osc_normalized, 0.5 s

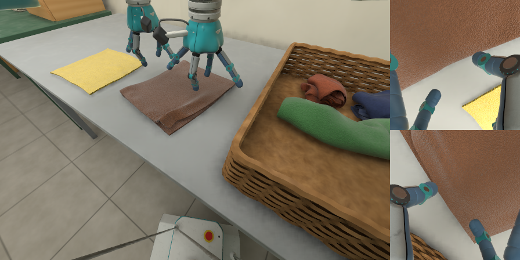R 478 43 79, -1 0 -100, 96 -29 0, 56, tips 0 -35 123, 96 0 109, 0 35 123, -96 0 108. L 576 214 78, 0 1 -100, -96 28 1, 55, tips 0 35 124, 92 0 112, 0 -34 123, -90 0 114. Base. Head 9 52. Camera 151 11 280, 61 9 -78, 15 -99 0

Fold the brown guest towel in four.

[0.004, -0.023, -0.155, -0.010, -0.011, -0.019, 0.11, 0.000, 0.000, 0.000, 0.000, 0.000, 0.000, 0.000, 0.000, 0.000, 0.000, 0.000, 0.000, -0.029, -0.031, -0.154, -0.001, 0.002, -0.035, 0.12, 0.000, 0.000, 0.000, 0.000, 0.000, 0.000, 0.000, 0.000, 0.000, 0.000, 0.000, 0.000, 0.000, 0.000, 0.000, 0.000, 0.000]
